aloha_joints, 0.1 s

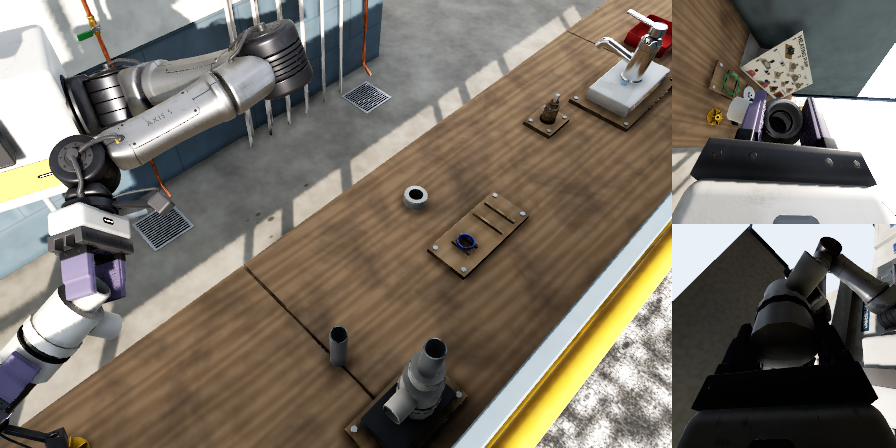R joints 54 15 -43 86 -27 52 -126, 538 38 287, -23 85 47, -71 18 -68, 67. L joints 125 47 -106 132 43 -67 -22, 515 139 342, 92 -20 -33, 22 -42 88, 42. Torso joints 295. Base. Camera 934 282 901, -55 26 -80, 43 90 0
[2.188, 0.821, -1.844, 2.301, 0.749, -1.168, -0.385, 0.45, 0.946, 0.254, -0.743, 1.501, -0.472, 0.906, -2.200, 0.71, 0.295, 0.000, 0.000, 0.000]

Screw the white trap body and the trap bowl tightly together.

[2.133, 0.870, -1.860, 2.348, 0.488, -1.097, -0.411, 0.34, 0.996, 0.300, -0.845, 1.501, -0.328, 0.873, -1.805, 0.61, 0.295, 0.000, 0.000, 0.000]
